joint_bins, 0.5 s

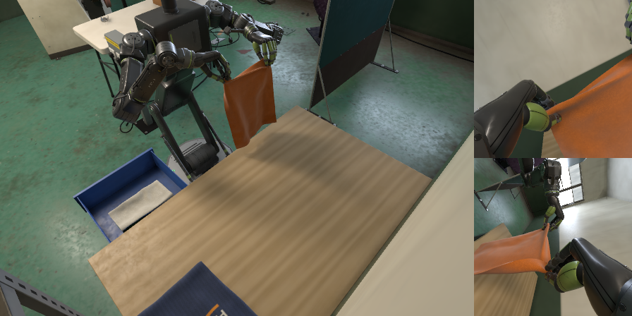R joints 67 41 -29 107 94 -74 -48, 496 -110 1238, 56 31 -77, -12 95 29, 0, tips 16 36 124, 22 51 126, 4 46 125, -13 47 122, -27 49 109. L joints 60 43 -45 137 21 -83 67, 496 115 1199, 61 -25 -75, -78 0 -63, 0, tips 16 -37 125, 21 -52 126, 4 -51 126, -12 -47 122, -28 -49 109. Torso joints 476. Base. Camera 1214 -682 1849, -50 42 -76, 68 73 -5

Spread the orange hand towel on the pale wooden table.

128 128 128 128 128 128 128 0 128 128 128 128 128 128 128 128 128 128 128 128 128 128 128 128 128 128 128 128 128 128 0 128 128 128 128 128 128 128 128 128 128 128 128 128 128 128 128 128 128 128
